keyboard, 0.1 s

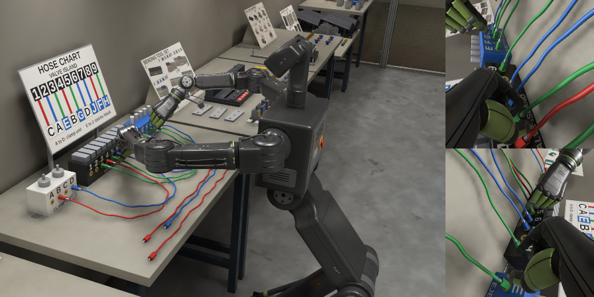R -232 854 1972, -47 86 18, -36 0 -93, 14, tips 15 27 124, 15 67 125, 7 43 74, -10 40 66, -22 39 59. L -344 906 1781, -52 82 23, -35 4 -93, 11, tips 15 -28 124, 15 -66 125, 6 -43 74, -10 -40 65, -21 -39 59. Base. Camera 1804, 2 43 90, 100 -5 0

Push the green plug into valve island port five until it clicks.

R> x1 L> a1 x6
